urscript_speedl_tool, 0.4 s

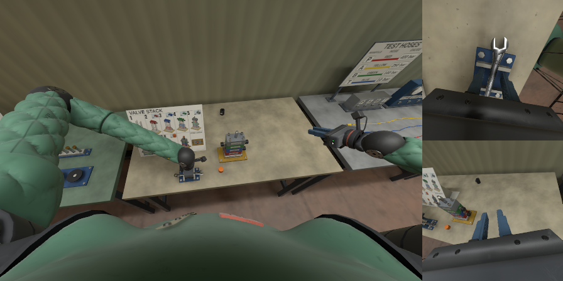R 454 490 389, -38 57 73, 88 0 47, 20. L -121 786 305, -1 100 0, 11 0 -99, 36. Base. Head 1 55. Camera 809, 0 82 57, 100 0 0

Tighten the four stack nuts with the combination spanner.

speedl(in_tool([0.000, 0.000, 0.000, 0.00, 0.00, 0.00]), a=5) # right
rq_move(208) # right
speedl(in_tool([-0.001, 0.000, 0.001, 0.00, 0.02, 0.00]), a=5) # left
rq_move(255) # left
set_base([0.000, 0.000, 0.000])
set_head([0.00, 0.00])
